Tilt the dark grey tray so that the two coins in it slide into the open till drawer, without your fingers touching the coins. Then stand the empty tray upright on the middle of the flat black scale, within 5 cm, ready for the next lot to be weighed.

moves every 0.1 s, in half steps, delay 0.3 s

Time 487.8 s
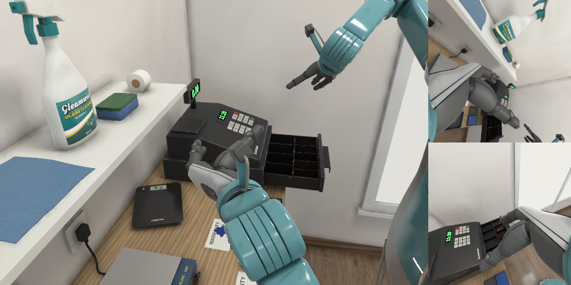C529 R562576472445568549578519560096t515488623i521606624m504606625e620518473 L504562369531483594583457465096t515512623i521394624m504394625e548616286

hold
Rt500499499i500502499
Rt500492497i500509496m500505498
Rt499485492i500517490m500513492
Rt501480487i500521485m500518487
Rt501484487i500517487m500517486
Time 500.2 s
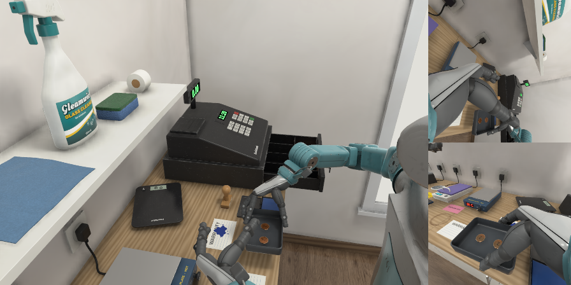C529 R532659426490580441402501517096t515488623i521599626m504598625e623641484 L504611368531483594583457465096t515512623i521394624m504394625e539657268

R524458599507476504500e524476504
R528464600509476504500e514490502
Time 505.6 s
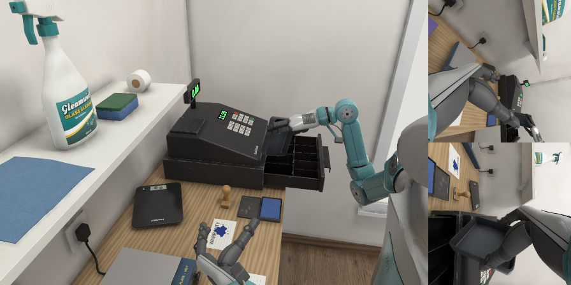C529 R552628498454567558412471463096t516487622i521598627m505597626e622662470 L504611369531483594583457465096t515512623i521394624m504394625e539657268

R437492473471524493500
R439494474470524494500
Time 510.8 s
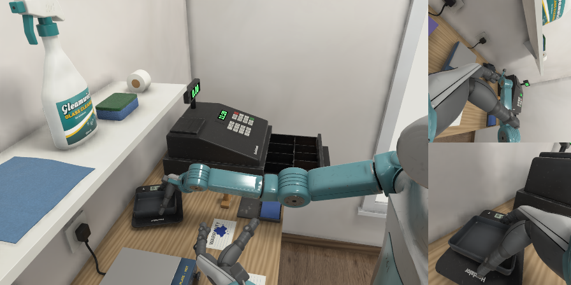C529 R449672467441581492487500599096t516476617i521614619m505612622e553640437 L504611369531483594583457465096t515512623i521394624m504394625e539657268

R558422482t500501500e527526532
R574436478e532532537
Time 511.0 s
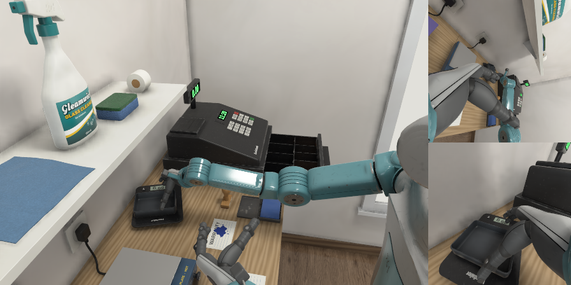C529 R450664467441581492487500599096t515475617i521622614m504616620e554641438 L504611368531483594583457465096t515512623i521394624m504394625e539657268

R574456476
R568472478
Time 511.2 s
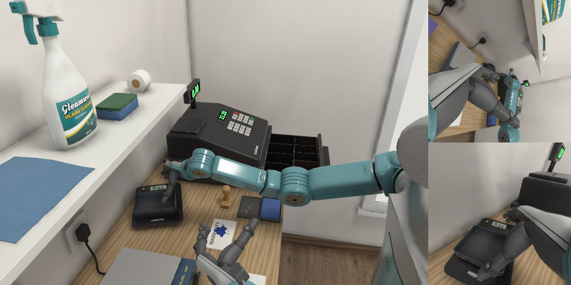C529 R455655466441580492487500599096t515476617i521618617m504617619e557644441 L504611368531483594583457465096t515512623i521394624m504394625e539657268

R554482483
R540488488
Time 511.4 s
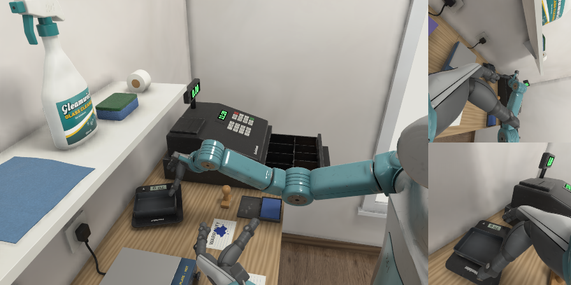C529 R463649463441580493487499599096t515476617i521617618m504617619e560648444 L504611369531483594583457465096t515512623i521394624m504394625e538657268

R520496493
hold
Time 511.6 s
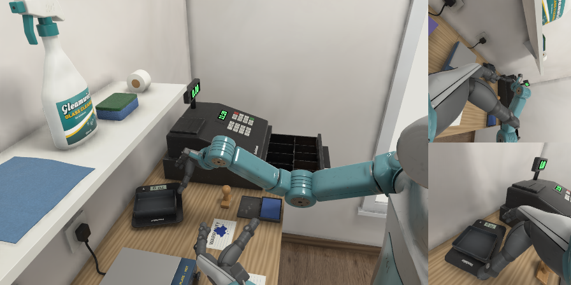C529 R470646461441580492487499599096t515477617i521617618m504617619e563651445 L504611368531483594583457465096t515512623i521394624m504394625e538657268

hold
hold
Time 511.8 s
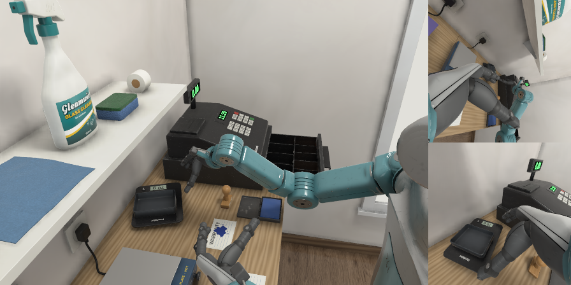C529 R474645460441580492487500599096t515477617i521617618m504617619e564652446 L504611369531483594583457465096t515512623i521394624m504394625e538657268

hold
R500500500
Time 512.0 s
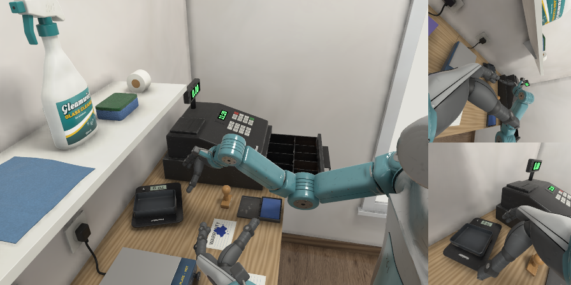C529 R474645460441581492487500599096t515477617i521617618m504617619e564652446 L504611368531483594583457465096t515512623i521394624m504394625e538657268

hold
hold
